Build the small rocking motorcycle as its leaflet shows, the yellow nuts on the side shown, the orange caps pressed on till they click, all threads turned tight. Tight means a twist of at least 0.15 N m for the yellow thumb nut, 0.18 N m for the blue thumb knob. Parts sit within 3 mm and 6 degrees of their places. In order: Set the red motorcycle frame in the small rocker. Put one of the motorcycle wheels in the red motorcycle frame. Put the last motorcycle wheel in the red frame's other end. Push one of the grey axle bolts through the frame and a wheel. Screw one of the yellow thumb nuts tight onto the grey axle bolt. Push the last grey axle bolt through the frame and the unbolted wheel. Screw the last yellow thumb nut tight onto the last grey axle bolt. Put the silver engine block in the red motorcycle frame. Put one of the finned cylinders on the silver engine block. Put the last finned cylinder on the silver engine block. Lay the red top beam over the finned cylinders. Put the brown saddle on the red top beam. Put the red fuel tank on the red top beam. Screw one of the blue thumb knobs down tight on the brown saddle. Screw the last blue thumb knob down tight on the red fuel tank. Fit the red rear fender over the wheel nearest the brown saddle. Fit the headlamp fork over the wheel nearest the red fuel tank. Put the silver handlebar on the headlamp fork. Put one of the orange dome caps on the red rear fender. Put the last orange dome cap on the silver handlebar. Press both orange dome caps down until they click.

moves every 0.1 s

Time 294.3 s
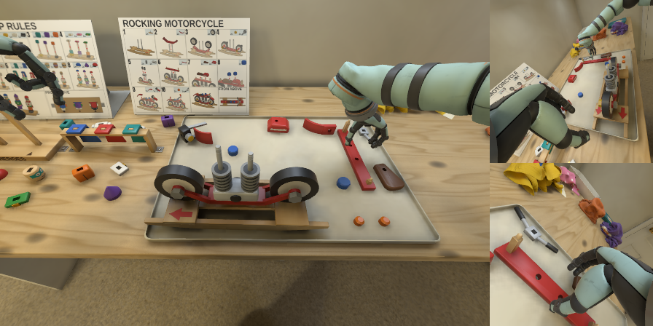C549 R581596353500600499600500499053t512506605i518572605m503573605e587528288 L427540314524594475429500430023t513485604i512437605m506464562e374523244 E500531

R501503500t500501500i499499500m500498500
R501508500t500503500i499498500m500499500
R501513500t500501500i500499500m500499500
R500516500501500500500t500504500i500497500m500499500
R500515499t500500499i501500500
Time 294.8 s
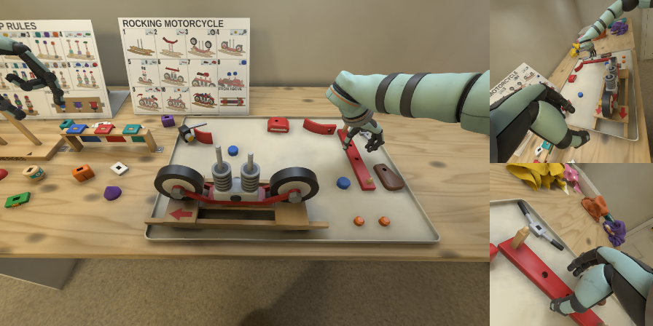C549 R581601354500600500600500498051t512508605i518571605m503572605e586532289 L427540314524594475429500430023t513485604i512437605m506464562e374523244 E500531

R500513499i500501500
R500509499t500498500i500501500
R501505498
hold
R501499499
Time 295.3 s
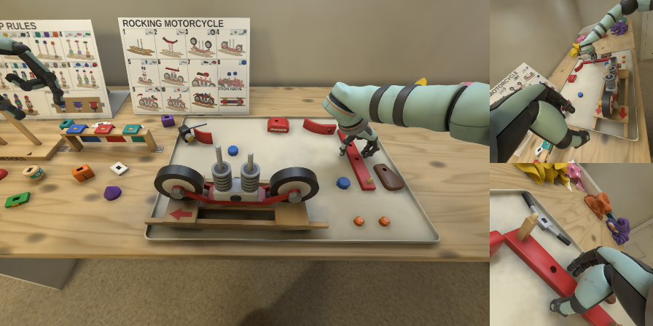C549 R581607354500600500600500499051t512507604i518571605m503571605e586535290 L427540314524594475429500430023t513485604i512437605m506464562e374523244 E500531

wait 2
Rt501506500i500494500m500493500
Rt502519500i500490501m500491502
Rt502522499i501484498m500485496
Rt503524496i501484497m500485495
Rt503527492i500484496m501485494
